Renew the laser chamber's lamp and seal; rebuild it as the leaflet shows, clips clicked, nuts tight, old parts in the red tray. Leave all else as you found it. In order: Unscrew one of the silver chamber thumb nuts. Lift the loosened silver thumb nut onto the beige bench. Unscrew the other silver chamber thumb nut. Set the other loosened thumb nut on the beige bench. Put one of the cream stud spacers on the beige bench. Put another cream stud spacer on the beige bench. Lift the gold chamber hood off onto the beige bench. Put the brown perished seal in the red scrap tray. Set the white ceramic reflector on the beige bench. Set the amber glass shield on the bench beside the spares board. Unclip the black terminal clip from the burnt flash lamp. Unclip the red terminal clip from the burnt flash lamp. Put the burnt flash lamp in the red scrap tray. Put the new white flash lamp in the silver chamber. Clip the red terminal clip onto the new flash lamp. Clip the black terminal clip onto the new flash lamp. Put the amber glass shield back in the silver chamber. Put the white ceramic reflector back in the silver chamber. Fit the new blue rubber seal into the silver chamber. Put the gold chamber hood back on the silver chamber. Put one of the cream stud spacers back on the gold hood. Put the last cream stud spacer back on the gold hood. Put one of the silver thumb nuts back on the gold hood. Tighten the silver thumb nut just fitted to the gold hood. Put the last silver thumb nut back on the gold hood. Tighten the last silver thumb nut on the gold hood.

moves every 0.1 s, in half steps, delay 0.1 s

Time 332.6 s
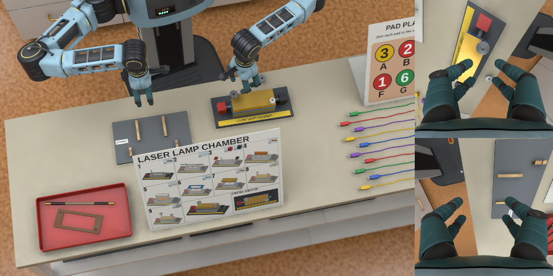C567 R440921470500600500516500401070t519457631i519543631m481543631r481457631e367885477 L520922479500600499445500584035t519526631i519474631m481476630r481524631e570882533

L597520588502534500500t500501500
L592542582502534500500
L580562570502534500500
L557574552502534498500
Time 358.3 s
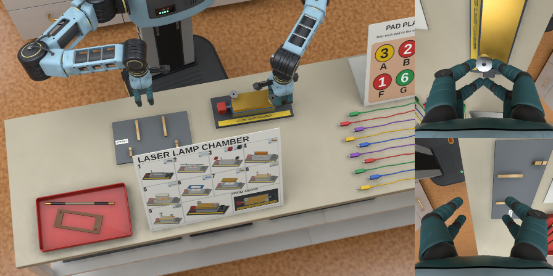C567 R441921470500600500516500401070t519457631i519543631m481543631r481457631e367885477 L547933469500600500485500599021t518519631i519482631m481494627r481505627e575889540

L499498492500558500500
hold
hold
hold
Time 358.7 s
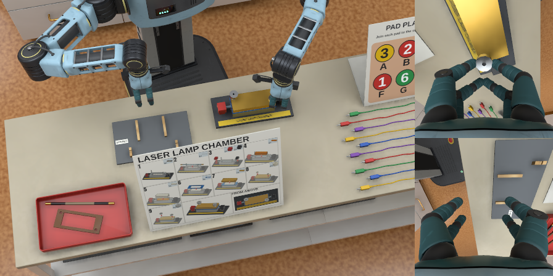C567 R441921470500600500516500401070t519457631i519543631m481543631r481457631e367885477 L547933468500600500520500598021t518519631i519482631m481494627r481505627e574888538

hold
L500498502500494500500t500492497i500514495m500505497r500495497
L499498504500480500500t500501500i500501500m500499500r500499500
L500498510500438500500t500502500i500498500m500498500r500502500
L497500519500396500500t500503500i500496500m500496500r500504500
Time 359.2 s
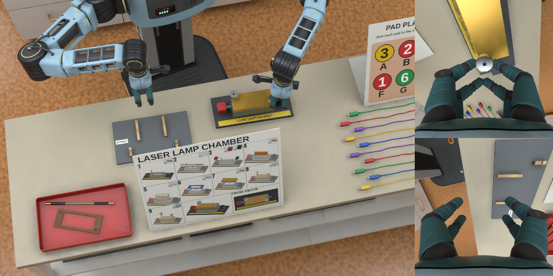C567 R440921470500600500516500401070t519457631i519543631m481543631r481457631e367885477 L547933468500600500514500599024t518521631i519481632m481492627r481505627e574888538

L494500523500364500500t500506500i500493500m500490502r500512502
L490500524500352500500t500506500m500488503r500514503
L485498523500348500500t500502500i500497500m500489503r500513503
L483498519500346500500t500499500m500492502r500509502e503494506
